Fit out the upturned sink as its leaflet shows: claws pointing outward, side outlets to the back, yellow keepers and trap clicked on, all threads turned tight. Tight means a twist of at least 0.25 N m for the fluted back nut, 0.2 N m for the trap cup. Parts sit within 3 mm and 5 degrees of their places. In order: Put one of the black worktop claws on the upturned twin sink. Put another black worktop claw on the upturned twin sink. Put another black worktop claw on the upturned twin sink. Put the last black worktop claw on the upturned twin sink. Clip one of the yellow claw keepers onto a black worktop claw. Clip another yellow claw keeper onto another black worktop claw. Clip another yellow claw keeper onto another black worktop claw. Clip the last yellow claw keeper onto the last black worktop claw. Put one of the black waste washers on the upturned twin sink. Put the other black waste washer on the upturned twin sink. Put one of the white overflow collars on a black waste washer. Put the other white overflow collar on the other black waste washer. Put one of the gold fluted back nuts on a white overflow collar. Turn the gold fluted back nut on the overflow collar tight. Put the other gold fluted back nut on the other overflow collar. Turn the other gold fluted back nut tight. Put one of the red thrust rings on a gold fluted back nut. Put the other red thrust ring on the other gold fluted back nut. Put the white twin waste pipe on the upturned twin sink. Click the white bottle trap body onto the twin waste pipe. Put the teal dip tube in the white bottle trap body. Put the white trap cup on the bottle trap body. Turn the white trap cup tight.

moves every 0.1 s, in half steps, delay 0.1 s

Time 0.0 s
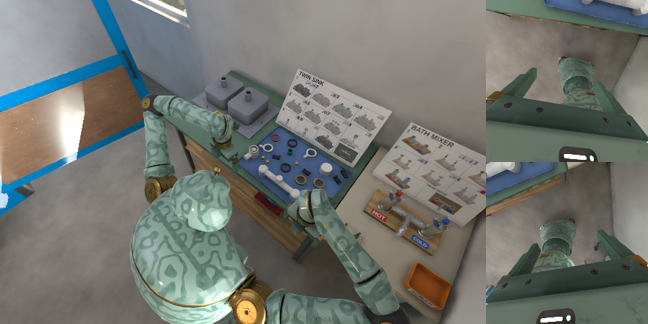C556 R543698311501600499567499426110e575657247 L478697382501600500567499426110e414649414

hold
B501500497
B504501490
R500500500 B508502480
L502500501 B512503470
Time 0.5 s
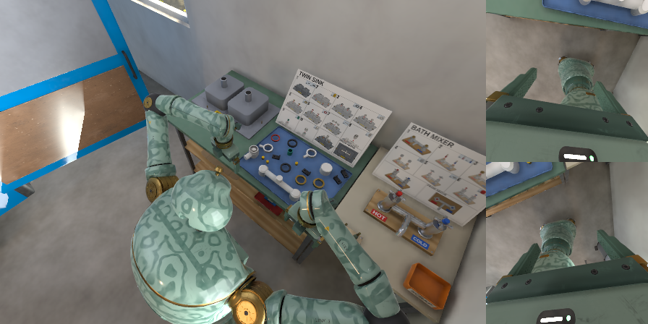C556 R544697309501600499566499425110e575657246 L481697382501600500566499425110e416649415

B516504461
B519505453
B521506446
B523506440
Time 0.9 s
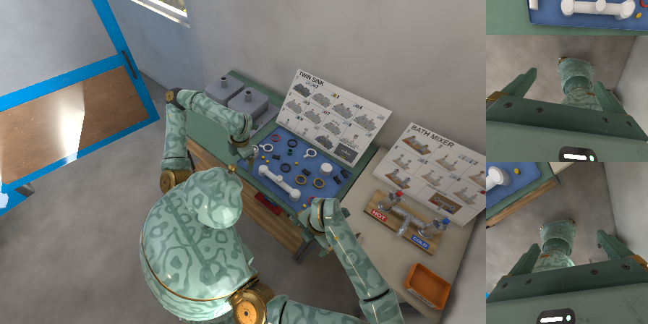C556 R552698302501600499554499416110e573657234 L500697383501600500554499416110e441649425

B525506436
B526506436
B526506435
R498498499 B525506436
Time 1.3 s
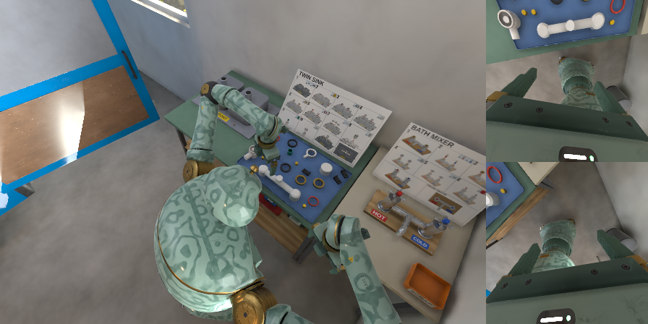C556 R560698290500600499537499407110e567657219 L525697379501600500537499407110e475649432

B524506439
B523506442
B520505449
B518504455
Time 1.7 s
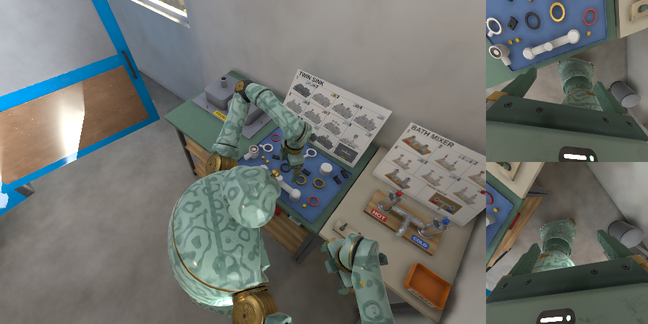C556 R565698278500600499520499402110e560657207 L546697372500600500520499402110e506649432

B515504464
B511503474
B506502483
hold
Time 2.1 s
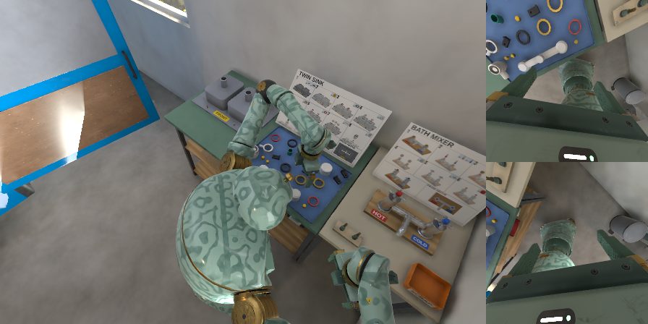C556 R567698271500600499512499401110e556657201 L556697367500600500512499401110e522649431

hold
hold
hold
hold
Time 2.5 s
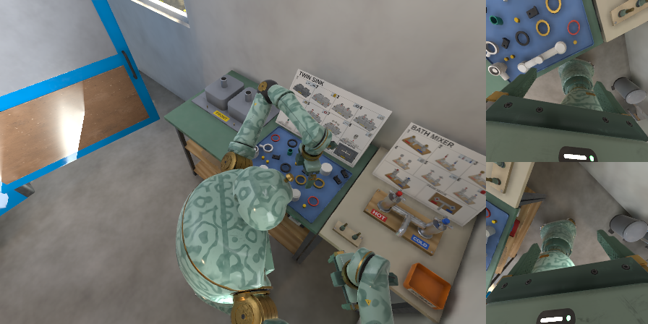C556 R567698271500600499511499401110e556657201 L556697367501600499512499401110e522649431

hold
hold
L507520514500510500489
L516542532500520500468
L524564548500528500500
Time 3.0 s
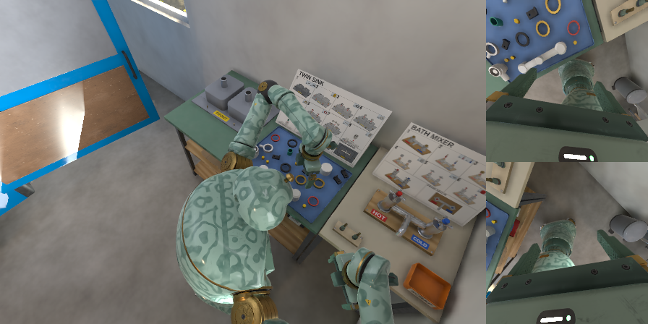C556 R567698271500600499512499401110e556657201 L557700369500600500507500400110e522653433

L531580558500534500460
L533586562501538498460
L532588563501540498460
L532586563501538498467
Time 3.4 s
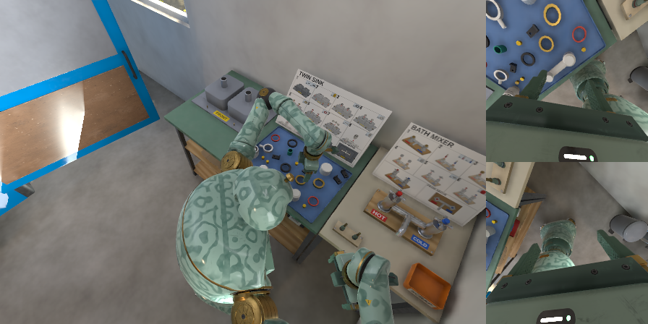C556 R567698271500600499512499401110e556657201 L564717381500600500481500402070e520669440

L535586562501538498473
L535586562501538498500
L533586562501538498500
L532580559501536498500
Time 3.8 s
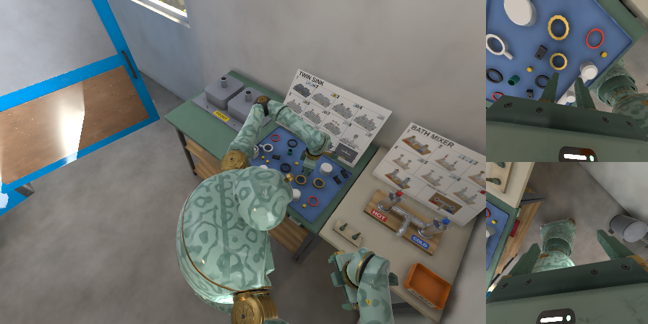C556 R567698271500600499512499401110e556657201 L570734393500600500457500410032e518679443

L530572554501534498500
L526560545501528498500
L520546533501522498500
L513532524501514498500
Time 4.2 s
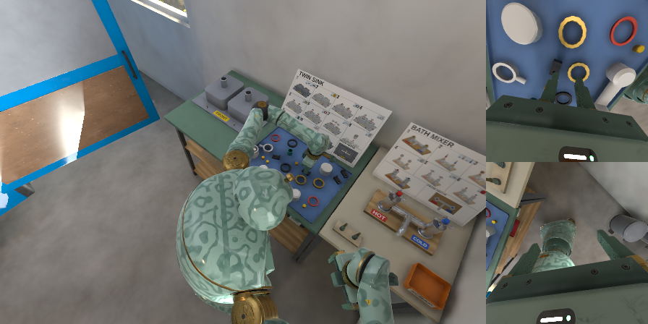C556 R567698271500600499512499401110e556657201 L576750405500600500437500423032e516687444

L509520515501508498500
L506508507501504498500
hold
hold
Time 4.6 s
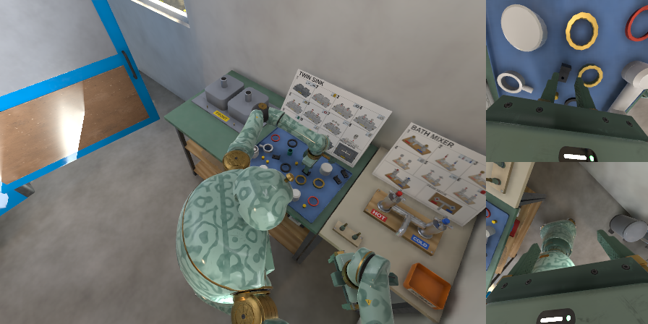C556 R567698271500600499512499401110e556657201 L578755409500600500431501428032e516689444

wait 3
L498498499
hold
hold
L497516507500508500500
L495532515500514500500
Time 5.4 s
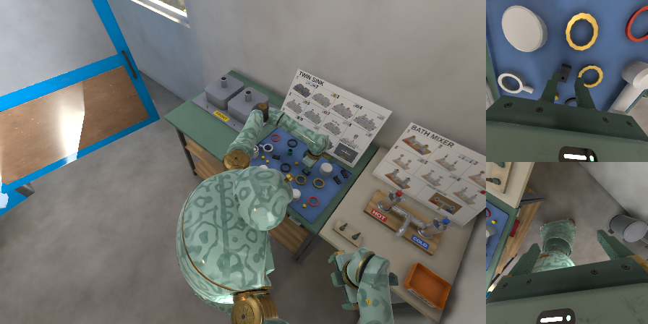C556 R567698271500600499512499401110e556657201 L578756409501600501429501430032e516690445

L495540511497510501500
L497538505
L498530499
L498518499
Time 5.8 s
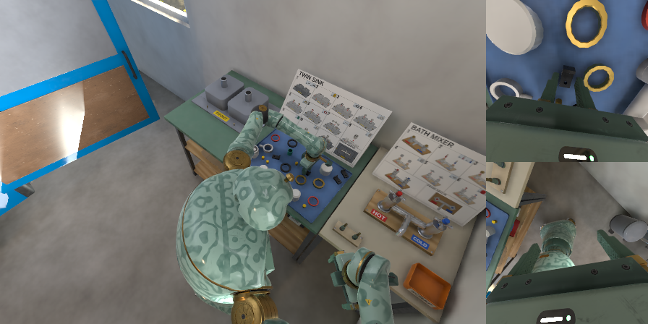C556 R567698271500600499512499401110e556657201 L578764411500600500426500433032e516693444

L500508500
hold
hold
L498498499500500500481
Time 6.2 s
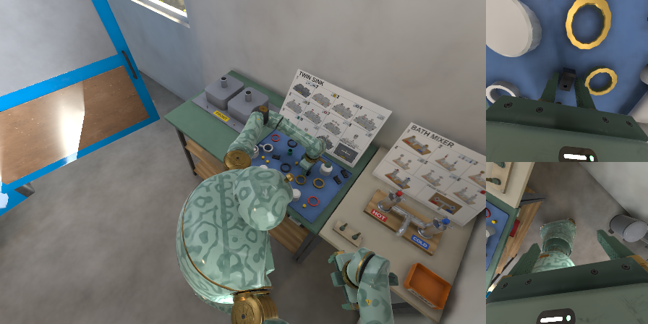C556 R567698271500600499511499401110e556657201 L578765411500600500426500433032e516693444

hold
hold
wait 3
L500482500
L497464505
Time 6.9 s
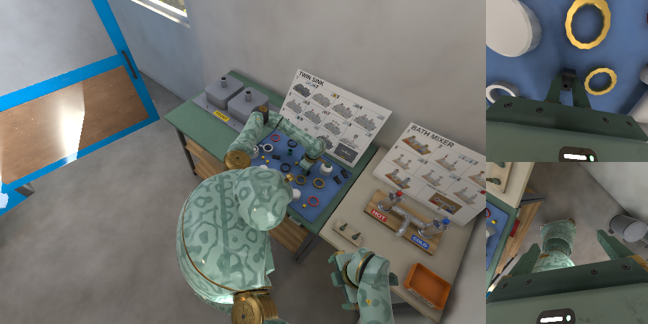C556 R567698271500600499512499401110e556657201 L578765411500600500426500433021e516693444

L481452531
L461450561500498500500
L448456584500496500500
L440470596500496500500
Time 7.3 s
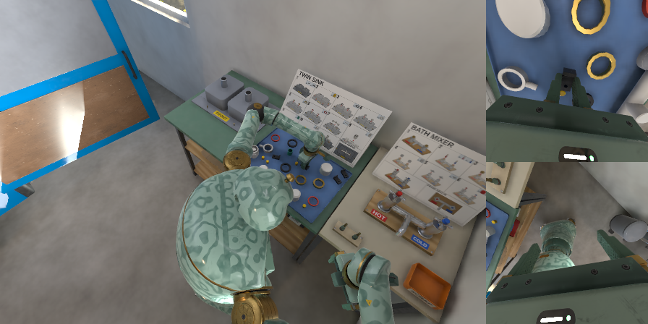C556 R567698271500600499512499401110e556657201 L574756418501600500426500432021e508690447

L438482601500496500500
L436490605
L436496605502496501500
L437500603502496501500
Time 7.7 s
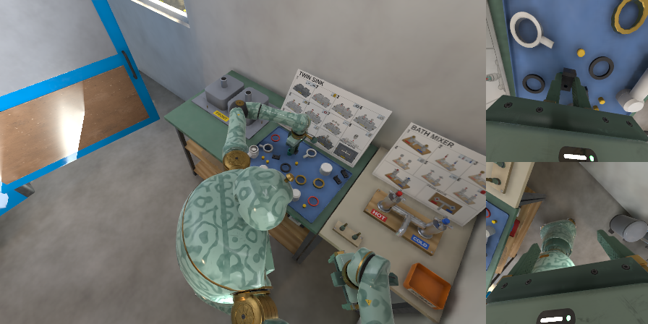C556 R567698271500600499511499401110e556657201 L559752442501600499428500430021e485688449

L437502603500496500500e444500496
L439504604500496500500e454504494
L439504604502496501500e464506497
L438504601502496501500e471506496
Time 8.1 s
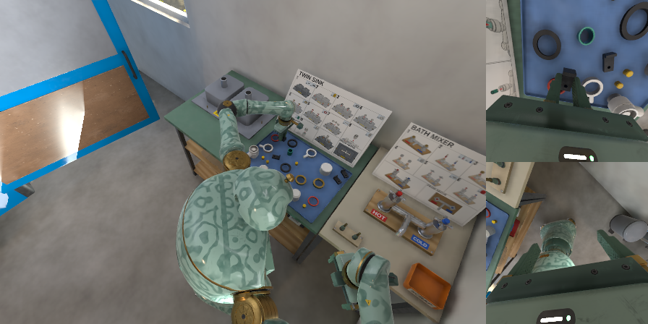C556 R567698271500600499511499401110e556657201 L545752465500600499431500428021e475689448

L440504598
L444506593502496501500
L455504578502496501500
L465502561
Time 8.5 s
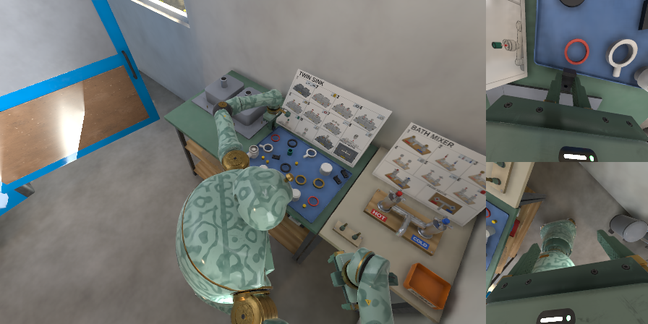C556 R567698271500600499512499401110e556657201 L534753483500600499432499427021e472689447

L476504542
L487506523
L495504511
hold
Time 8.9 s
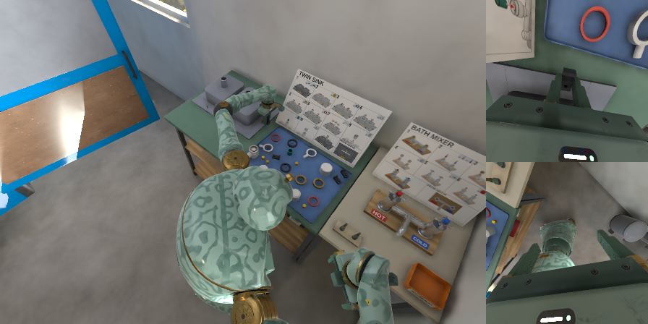C556 R567698271500600499512499401110e556657201 L528755493500600499433499426021e473689447

hold
hold
L488504512500498500500
L478508523
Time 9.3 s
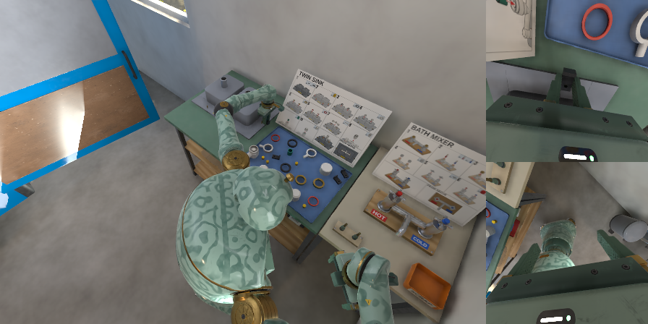C556 R567698271500600499512499401110e556657201 L528755494500600500433500426021e473689447

L478506523
L485504517
L491508509
L497512503
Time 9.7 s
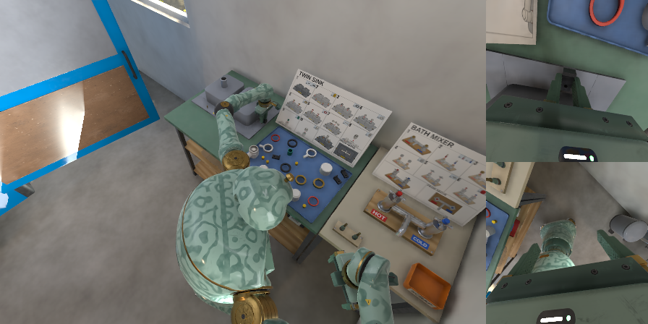C556 R567698271500600499512499401110e556657201 L524756498500600499433499425021e474689448

L499514502
L500514500
hold
hold
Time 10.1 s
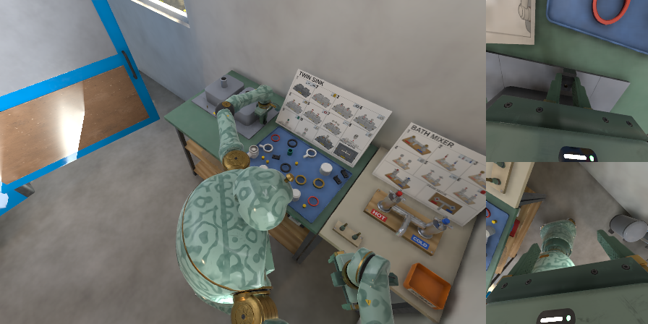C556 R567698271500600499511499401110e556657201 L524759498500600499433499425021e475689448

L498500499
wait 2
L498510499
L498520499
L498520499
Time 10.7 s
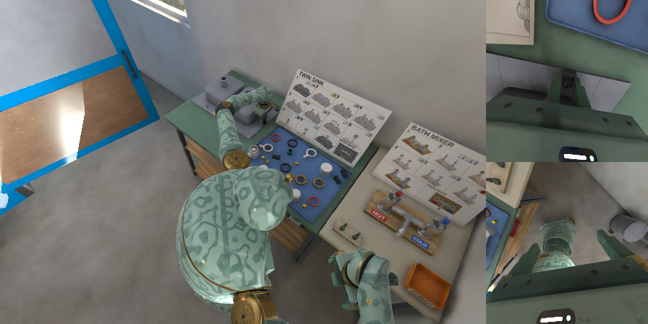C556 R567698271500600499511499401110e556657201 L524761498500600500433500425021e475689448

L498516499
hold
hold
hold
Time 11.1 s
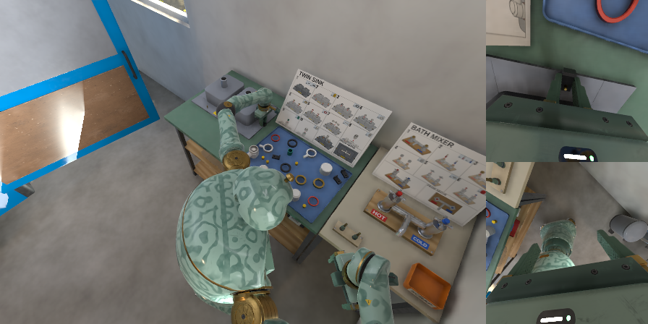C556 R567698271500600499512499401110e556657201 L524764498500600500433500426021e476689448

L498502499500500500511
hold
hold
hold
L500484500
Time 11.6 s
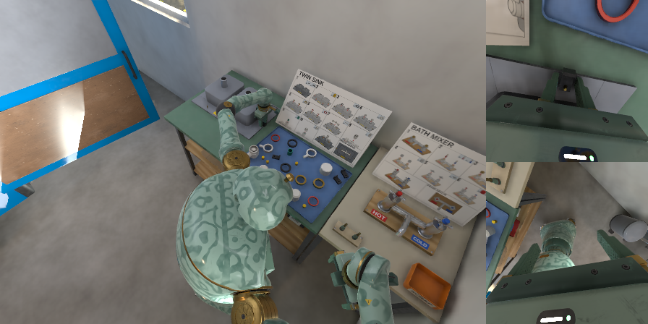C556 R567698271500600499512499401110e556657201 L524764498500600500433500426032e476689448

L500458500
L516446485500502500500
L545452459500506500500
L570468438500508500500
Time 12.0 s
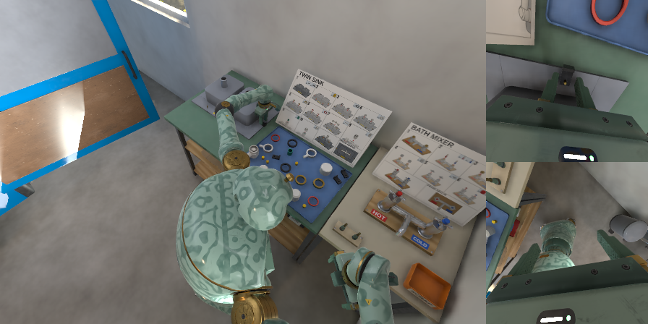C556 R567697271500600499512499401110e556657201 L525757497500600500433500426032e474689448

L583484424500508500500
L588494419500508500500
L590496418500510500500
L590496420498510499500
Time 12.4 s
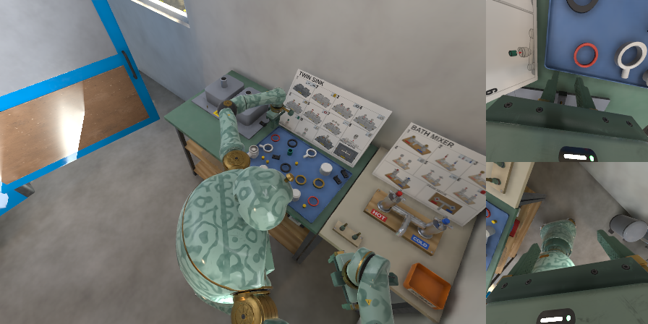C556 R567698271500600499511499401110e556657201 L542753482500600500429500430032e479688448

L593494417498510499500
L590496418500510500500
L590496418500510500500e573496499
L590496420500508500500
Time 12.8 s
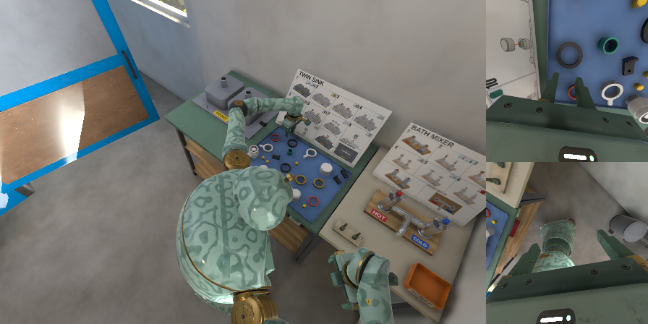C556 R567698271500600499512499401110e556657201 L562752464500600500423500436032e492689449

L591492421500510500500
L590496418500510500497
L590494418499510497500
L590494418499510497500
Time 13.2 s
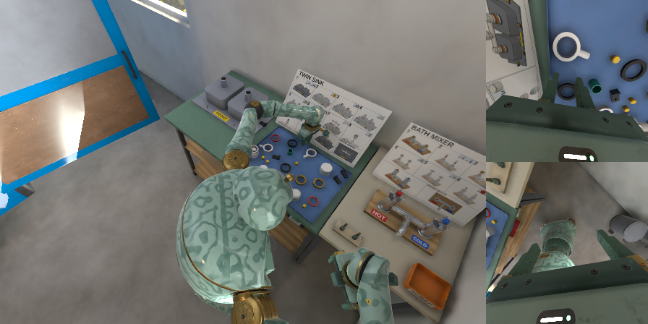C556 R567698271500600499512499401110e556657201 L584751445499600500419500442029e515688445

L590494420500510500500
L590496418500510500500e593494450
L592496419501508498500e593494442
L589498422501508498500e587500435
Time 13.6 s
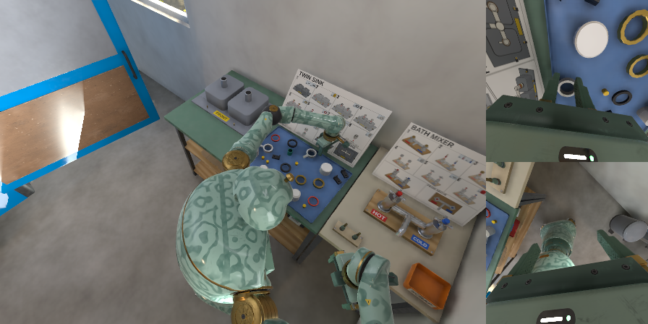C556 R567698271500600499512499401110e556657201 L602751429499600500415499447029e531687437

L584500427501510498500e582504428
L574506435501508498500
L562512447501506498500
L544514461501504498500
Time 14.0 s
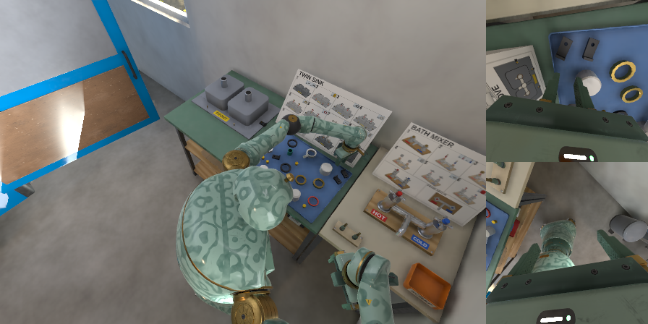C556 R567698271500600499512499401110e556657201 L620751413499600500412499453029e549688422

L529512476501504498500
L517508488
hold
hold
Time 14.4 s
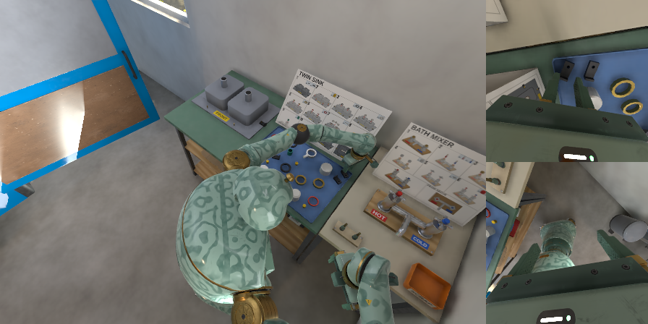C556 R567698271500600499512499401110e556657201 L627754407500600500411500455029e556691412

hold
hold
hold
L499498502
hold
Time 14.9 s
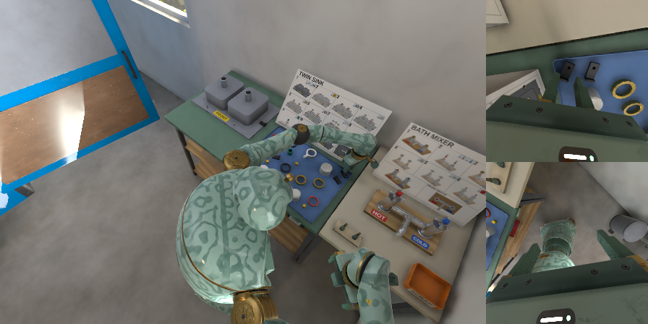C556 R567698271500600499512499401110e556657201 L627754407500600500411500455029e556691412

hold
hold
L479500484498500499505
L459502470498500499507
L451500467
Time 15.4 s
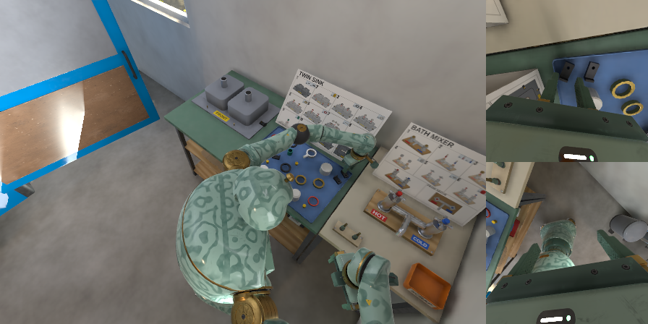C556 R567698271500600499512499401110e556657201 L626754405500600500411500455034e554690414

L454500466
L464500473
L475500482499500502500
L486500491
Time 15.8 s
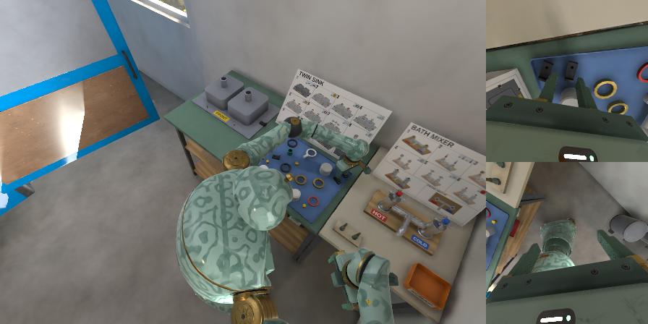C556 R567698271500600499511499401110e556657201 L616754398501600500411501455036e548689422

hold
hold
hold
L503518499
L503536499
